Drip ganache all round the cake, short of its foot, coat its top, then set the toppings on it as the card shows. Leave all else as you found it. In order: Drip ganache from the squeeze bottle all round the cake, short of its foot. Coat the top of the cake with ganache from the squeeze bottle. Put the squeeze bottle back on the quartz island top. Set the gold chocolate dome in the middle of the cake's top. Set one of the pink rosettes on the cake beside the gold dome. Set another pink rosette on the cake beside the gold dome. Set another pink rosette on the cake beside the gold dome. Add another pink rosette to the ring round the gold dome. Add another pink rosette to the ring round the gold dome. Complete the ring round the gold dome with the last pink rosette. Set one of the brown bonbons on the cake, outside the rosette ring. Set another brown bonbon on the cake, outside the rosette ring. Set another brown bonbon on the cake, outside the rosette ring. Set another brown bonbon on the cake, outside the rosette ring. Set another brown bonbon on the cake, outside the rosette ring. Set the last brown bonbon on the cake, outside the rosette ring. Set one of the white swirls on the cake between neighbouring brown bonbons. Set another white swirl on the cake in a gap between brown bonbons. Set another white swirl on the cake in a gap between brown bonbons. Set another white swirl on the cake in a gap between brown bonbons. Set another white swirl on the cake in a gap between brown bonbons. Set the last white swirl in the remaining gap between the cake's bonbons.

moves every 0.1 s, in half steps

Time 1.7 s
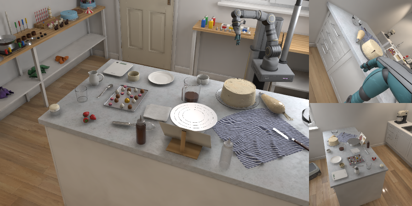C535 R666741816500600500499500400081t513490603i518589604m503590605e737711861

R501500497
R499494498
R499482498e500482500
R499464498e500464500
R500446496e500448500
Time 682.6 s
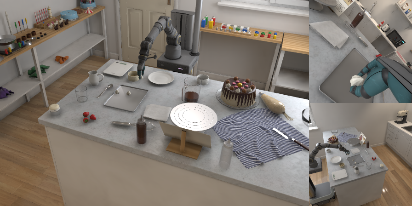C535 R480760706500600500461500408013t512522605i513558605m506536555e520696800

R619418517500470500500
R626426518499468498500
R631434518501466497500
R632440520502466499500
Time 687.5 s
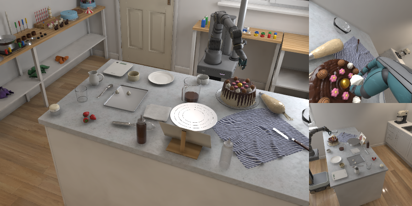C535 R646734691500600500535500406013t514522604i513559605m505537554e621685793

R572530475499434498500
R569536474499430498500t499507498
R567540474499430498500
R566554475499430498500
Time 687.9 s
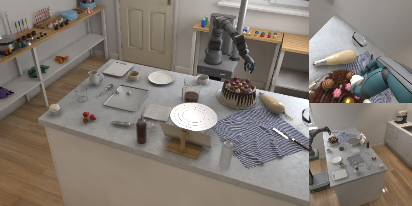C535 R657740687500600500567500426013t513522604i513558605m505537555e619690782

R562570477499434498500
R547588483499450498500
R530598489500470500500
R514588496
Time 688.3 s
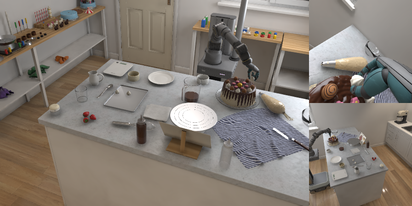C535 R665753684500600500584500445013t512522604i513558605m505537555e618699771

R504570498
R500544500
hold
hold
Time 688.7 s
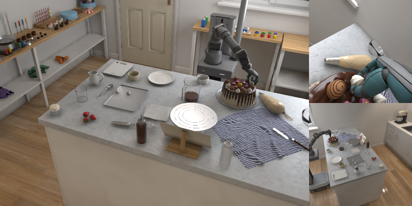C535 R665760684500600500584500446013t512522604i513558605m505537555e617701769

hold
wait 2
Rt501507499
hold
R496496502
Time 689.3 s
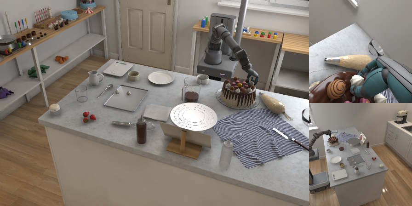C535 R665760684500600500584500446013t512522604i513558605m505537555e617701769

hold
hold
hold
R498500501t501505499i500494499
R498502501t500502500i500498500
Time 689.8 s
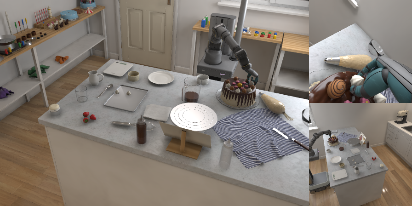C535 R665760684500600500584500446013t513522605i513558605m505537555e617701769

Rt500499500i500501500
R498498501t500499500
R498484501t500498500i500502500
R496468502t500498500i500502500
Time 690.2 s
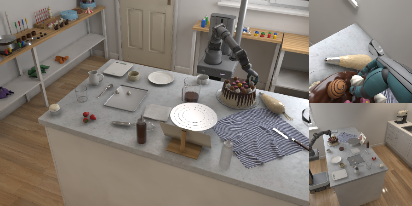C535 R665760684500600500584500446016t512520605i513560606m505537555e617701769

R487442501t500497500i500503500
R470424502500502500500t500496500i500502500m500500503
R437418506500514500500t500497500m500500505
R404424510500528500500m500499506
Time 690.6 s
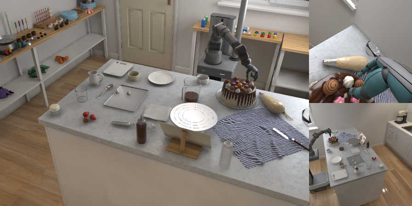C535 R661750685500600500583500445020t512517605i513563606m505537557e616698772

R376436511500542500500
R363448513500552500500m500500503
R357458513500560500500
R355464514500566500500
